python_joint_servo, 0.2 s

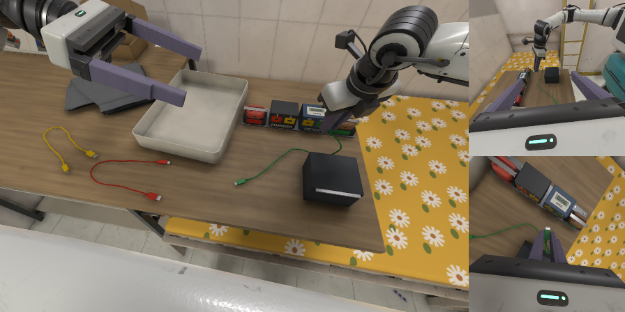R joints 96 37 -97 99 -101 78 38, 545 -158 113, 29 -1 -96, 41 -90 13, 16. L joints 40 59 -18 110 125 -74 139, 427 149 303, 10 -92 -37, -99 -13 5, 128. Torso joints 333. Base. Head 11 54. Camera 141 14 492, 57 11 -81, 19 -98 0
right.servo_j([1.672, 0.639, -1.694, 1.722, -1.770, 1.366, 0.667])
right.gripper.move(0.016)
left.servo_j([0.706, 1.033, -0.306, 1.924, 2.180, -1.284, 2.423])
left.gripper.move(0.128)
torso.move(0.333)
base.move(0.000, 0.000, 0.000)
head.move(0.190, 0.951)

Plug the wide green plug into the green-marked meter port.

right.servo_j([1.661, 0.659, -1.714, 1.736, -1.824, 1.320, 0.832])
right.gripper.move(0.000)
left.servo_j([0.699, 1.033, -0.305, 1.925, 2.178, -1.281, 2.418])
torso.move(0.335)
